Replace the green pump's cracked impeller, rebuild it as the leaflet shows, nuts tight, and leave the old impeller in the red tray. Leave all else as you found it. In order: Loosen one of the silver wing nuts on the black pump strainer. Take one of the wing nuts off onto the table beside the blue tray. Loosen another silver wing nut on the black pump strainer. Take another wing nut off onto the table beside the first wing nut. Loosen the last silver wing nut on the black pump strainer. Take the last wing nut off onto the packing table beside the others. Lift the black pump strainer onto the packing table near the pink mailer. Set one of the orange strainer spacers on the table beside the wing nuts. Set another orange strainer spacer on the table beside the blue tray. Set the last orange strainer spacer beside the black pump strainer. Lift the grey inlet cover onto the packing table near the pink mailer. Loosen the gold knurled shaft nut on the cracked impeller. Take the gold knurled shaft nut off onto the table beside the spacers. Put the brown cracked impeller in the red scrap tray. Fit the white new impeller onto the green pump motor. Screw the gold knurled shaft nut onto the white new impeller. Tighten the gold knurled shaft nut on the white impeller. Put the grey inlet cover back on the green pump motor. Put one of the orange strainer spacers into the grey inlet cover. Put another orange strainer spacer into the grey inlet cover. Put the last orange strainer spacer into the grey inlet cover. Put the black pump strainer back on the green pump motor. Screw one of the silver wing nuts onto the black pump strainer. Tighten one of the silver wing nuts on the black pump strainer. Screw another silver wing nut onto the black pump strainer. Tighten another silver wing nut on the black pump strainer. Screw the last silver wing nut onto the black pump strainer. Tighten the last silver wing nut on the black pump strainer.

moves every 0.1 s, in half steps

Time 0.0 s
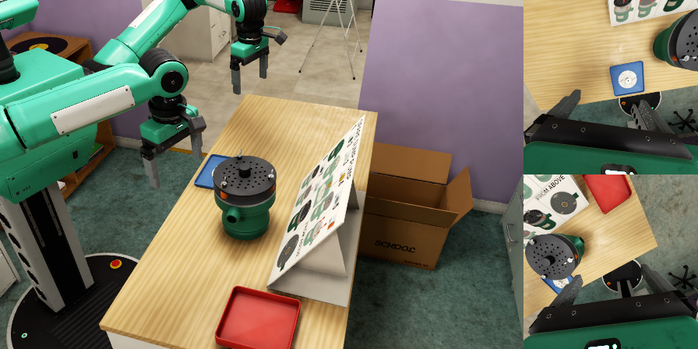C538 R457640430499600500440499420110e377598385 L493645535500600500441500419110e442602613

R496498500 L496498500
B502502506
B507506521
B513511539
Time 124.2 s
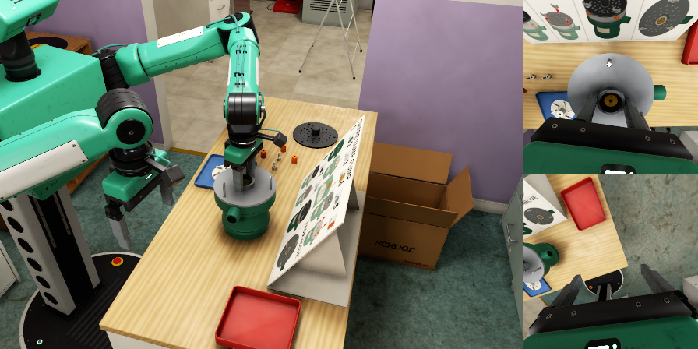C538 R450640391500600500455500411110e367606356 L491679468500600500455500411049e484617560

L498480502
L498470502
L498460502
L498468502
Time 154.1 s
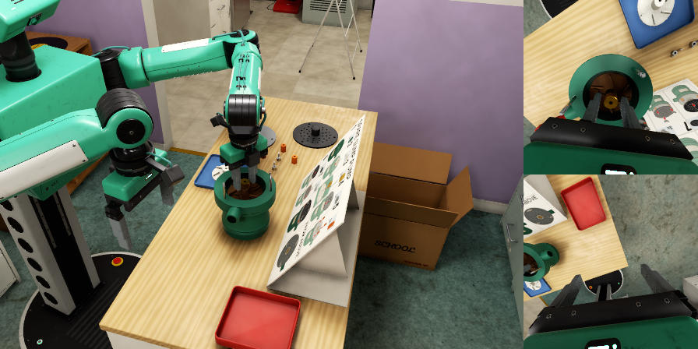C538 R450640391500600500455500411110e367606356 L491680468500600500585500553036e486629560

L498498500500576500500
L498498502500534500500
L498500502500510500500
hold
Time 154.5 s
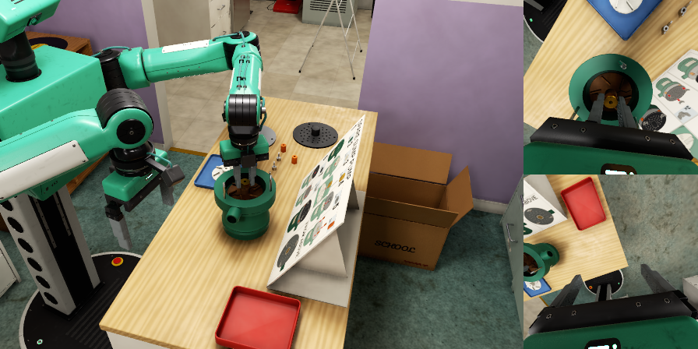C538 R450640391500600500455500411110e367606356 L491680468500600500595500530025e486630560

hold
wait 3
L498498502500452500500e500494494
L498498502500402500500
L498498502500378498500e498486498
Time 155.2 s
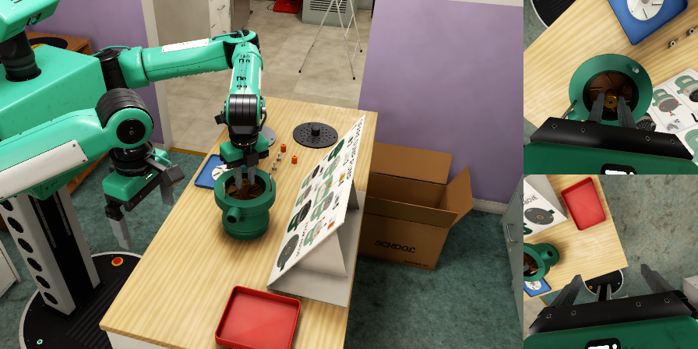C538 R450640391500600500455500410110e367606356 L491680468499600500580501560025e486629560

L498498502500380498500
L498498502500378498500e498488494
L498498502500378498500
L498498502500378498500e498486492
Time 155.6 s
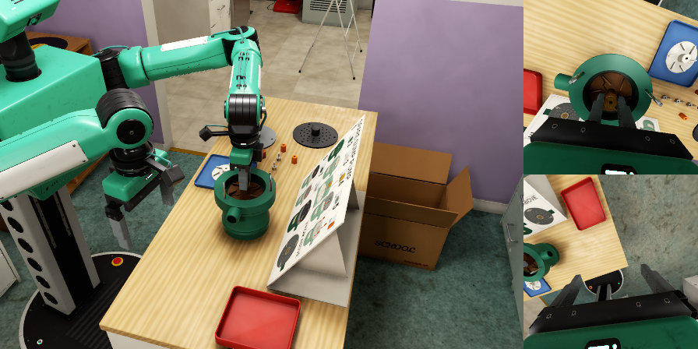C538 R450640391500600500455500411110e367606356 L491679468500600500505500600025e486627561

L498498502500380500500
L498498502500380500500e498486494
L498498502502378500500
L498500502500378500500e496482494
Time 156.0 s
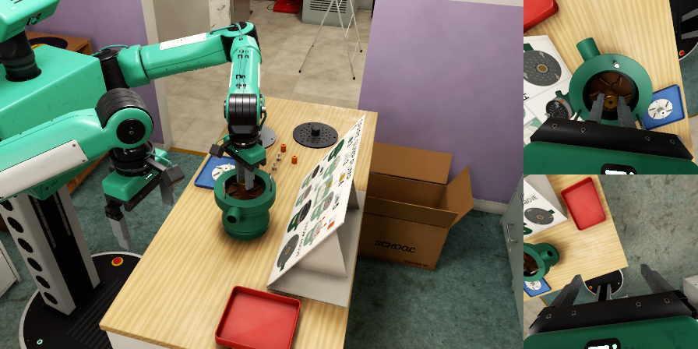C538 R450640391500600500455500410110e367606356 L491679468500600500427500569025e485624561

L498498502500378500500
L498498502502378500500e496482492
L498498502500380500500
L498498502500378500500e496482492
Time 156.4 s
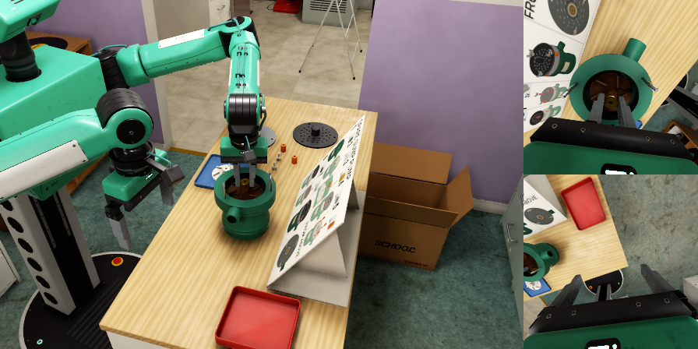C538 R450640391500600500455500411110e367606356 L491679468500600500401500488025e484620561

L498498502500378500500
L498498502500378498500
L498498502500380500500e496484492
L498498502500378500500
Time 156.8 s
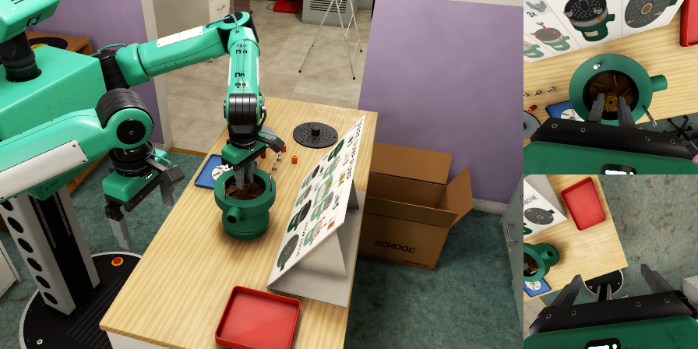C538 R450640391500600500455500411110e367606356 L491679468499600499445499416025e483616560

L498498502502378498500e494478490
L498498502500378500500e492476490
L498498502500376500500
L498498502502378498500e492476490
